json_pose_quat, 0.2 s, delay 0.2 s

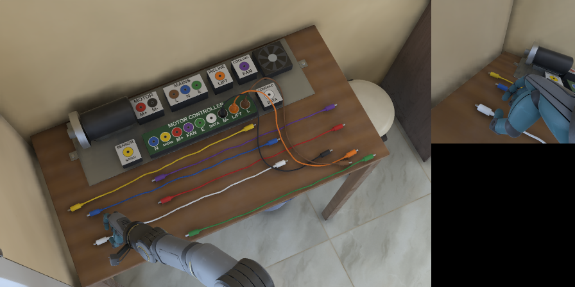R 519 211 40, 0 50 -87, 100 -1 -1, 11, tips 14 23 90, 14 56 92, 6 37 62. Base. Camera 153 65 1424, 32 -14 -94, -41 -91 -1
{"arm": {"position": [0.519, 0.211, 0.040], "rotation": [0.184, -0.687, -0.679, -0.181], "gripper": 0.011, "thumb": [0.014, 0.023, 0.090], "index": [0.014, 0.056, 0.092], "middle": [0.006, 0.037, 0.062]}, "base": [0.000, 0.000, 0.000]}

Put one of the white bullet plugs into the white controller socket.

{"arm": {"position": [0.520, 0.226, 0.026], "rotation": [0.183, -0.687, -0.680, -0.181], "thumb": [0.014, 0.022, 0.090], "index": [0.014, 0.055, 0.092]}}
